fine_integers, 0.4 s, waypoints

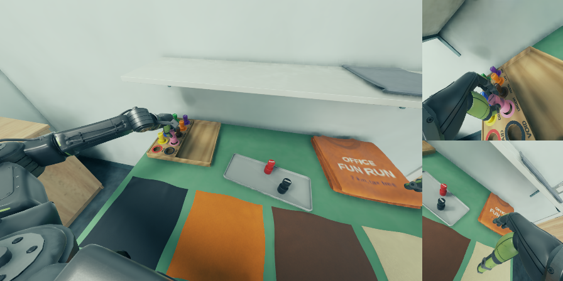R 342 -358 224, 0 0 -100, 100 0 0, 96, tips 15 -12 123, 21 106 124, 4 106 125, -13 107 122, -28 104 102. L 539 365 96, 24 3 -97, -96 -16 -24, 19, tips 16 -28 124, 24 -60 126, 6 -63 125, -10 -43 56, -22 -41 51. Base. Head 18 42. Camera 100 26 513, 71 23 -67, 31 -95 0
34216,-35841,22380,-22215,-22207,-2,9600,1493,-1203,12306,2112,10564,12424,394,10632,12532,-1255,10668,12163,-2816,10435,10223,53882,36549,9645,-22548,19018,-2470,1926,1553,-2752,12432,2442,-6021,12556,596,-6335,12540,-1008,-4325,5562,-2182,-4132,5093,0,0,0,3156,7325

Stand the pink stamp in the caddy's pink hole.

34228,-35862,22368,-22213,-22207,-8,9600,1492,-1200,12307,2112,10562,12425,393,10631,12533,-1256,10666,12164,-2816,10434,10224,54010,36566,9443,-22471,19018,-2004,472,1608,-4228,12016,2283,-5382,12354,582,-5655,12298,-1022,-4356,5540,-2140,-4130,5093,-1,-17,-5,3151,7325
